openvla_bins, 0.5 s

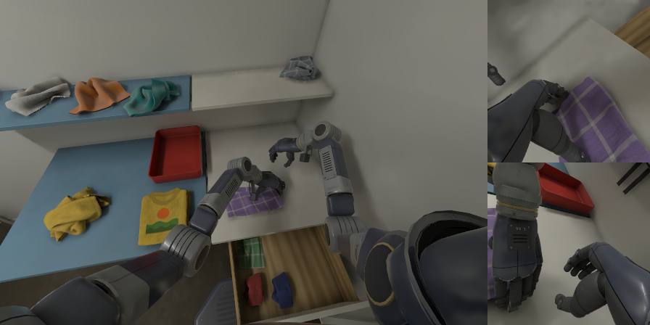R 152 -2 778, -4 62 78, -86 -42 29, 40, tips 15 19 124, 21 74 125, 4 74 125, -12 75 121, -28 76 109. L 106 135 804, 3 61 79, -98 17 -10, 96, tips 15 18 121, 21 -105 124, 4 -114 124, -13 -105 122, -28 -104 102. Base. Head -10 52. Camera 1491, 0 -61 -79

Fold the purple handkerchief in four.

128 128 128 128 128 128 106 128 128 128 128 128 128 128 128 128 128 128 128 128 128 128 134 127 129 128 129 127 255 128 125 129 128 128 128 128 130 129 128 128 128 128 128 128 128 128 128 128 128
